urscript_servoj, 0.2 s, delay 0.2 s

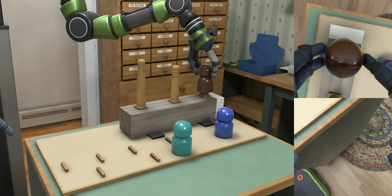R joints -11 4 91 48 -97 39, 515 -7 83, 39 43 -82, 80 -60 7, 126, tips 0 -75 146, 12 74 147, -12 74 147. L joints 46 21 89 13 -69 133, 492 663 182, -6 32 -95, 99 11 -2, 49, tips 0 34 145, 12 -32 147, -12 -33 147. Torso joints 770. Base. Camera 1310 -27 433, -83 47 -32, 49 87 2
servoj([-0.1860, 0.0724, 1.5800, 0.8399, -1.7015, 0.6736]) # right
rq_move(0) # right
set_thumb([0.000, -0.075, 0.146]) # right
set_index([0.012, 0.074, 0.147]) # right
set_middle([-0.012, 0.074, 0.147]) # right
servoj([0.7981, 0.3675, 1.5494, 0.2219, -1.2081, 2.3277]) # left
rq_move(156) # left
set_thumb([0.000, 0.034, 0.145]) # left
set_index([0.012, -0.032, 0.147]) # left
set_middle([-0.012, -0.033, 0.147]) # left
set_torso([0.770])
set_base([0.000, 0.000, 0.0000])

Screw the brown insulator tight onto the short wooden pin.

servoj([-0.1856, 0.0702, 1.5836, 0.8402, -1.7021, 0.6737]) # right
servoj([0.7494, 0.3753, 1.5393, 0.0144, -1.1488, 2.6020]) # left
rq_move(193) # left
set_thumb([0.000, 0.025, 0.144]) # left
set_index([0.012, -0.026, 0.146]) # left
set_middle([-0.012, -0.026, 0.146]) # left
set_base([0.000, 0.000, -0.0001])
